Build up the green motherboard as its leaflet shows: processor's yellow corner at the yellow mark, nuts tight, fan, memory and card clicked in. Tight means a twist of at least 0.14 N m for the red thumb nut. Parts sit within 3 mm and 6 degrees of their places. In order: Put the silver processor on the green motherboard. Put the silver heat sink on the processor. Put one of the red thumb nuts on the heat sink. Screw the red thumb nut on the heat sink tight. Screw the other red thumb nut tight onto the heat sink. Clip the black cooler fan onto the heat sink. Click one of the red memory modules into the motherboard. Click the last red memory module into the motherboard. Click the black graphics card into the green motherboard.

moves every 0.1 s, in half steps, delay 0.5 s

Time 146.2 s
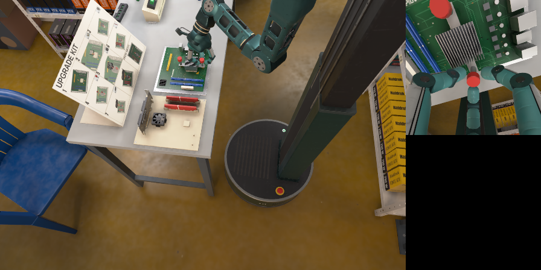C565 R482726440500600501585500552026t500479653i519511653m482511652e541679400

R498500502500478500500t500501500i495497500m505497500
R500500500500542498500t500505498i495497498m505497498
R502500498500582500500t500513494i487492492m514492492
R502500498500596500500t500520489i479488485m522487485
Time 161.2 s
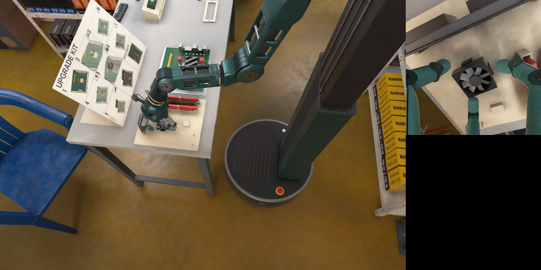C565 R442736372500600500588500547074t500454653i539523652m461523653e523675389

Rt500513499i490494500m511494499
Rt500504499i495497499m505497499
Rt500514495i483490493m518490493
Rt500526489i469482484m533481483
Rt500534484i462478477m540477475
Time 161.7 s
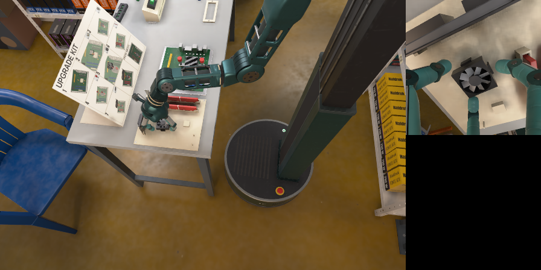C565 R442735372500600500589500546069t500458653i537522653m463521653e523676389

Ri464479478m539477476
Rt500532485i465480479
hold
hold
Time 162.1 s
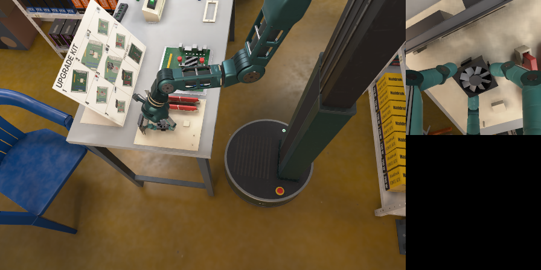C565 R443736372500600500589500546053t500465652i529517652m469518652e524676389

R500498500
R500490500
R500482500
R502482500
R500486500
R500492500
Rm538476476
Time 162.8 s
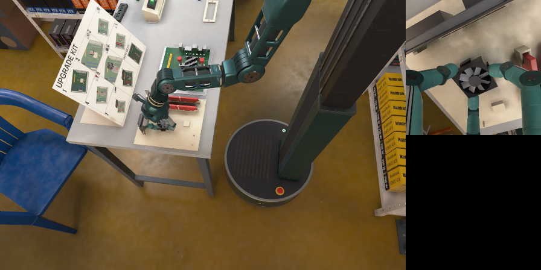C565 R442735372500600500589500546051t500466651i528516651m470518652e524676389

Rm538476476
Rm538476476
Rm538476476
Rm538476476
